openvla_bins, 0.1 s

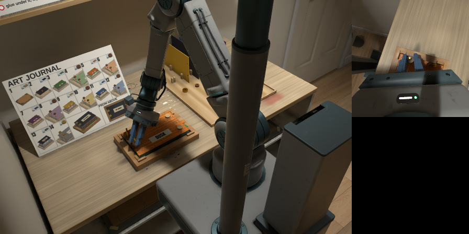R -144 84 1101, -29 94 17, -82 -34 47, 18. Base. Camera 863, -5 -75 -66

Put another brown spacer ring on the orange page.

129 132 131 128 127 129 73 128 128 128
